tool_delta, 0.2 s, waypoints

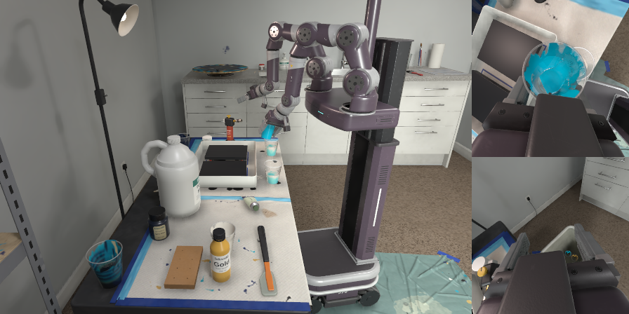R 42 436 1832, -67 46 58, 66 0 75, 86. L 142 505 1430, -40 81 43, 92 31 25, 63. Base. Camera 648, -1 41 91, 100 2 0

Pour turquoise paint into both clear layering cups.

R500500500 L499499495501502491499
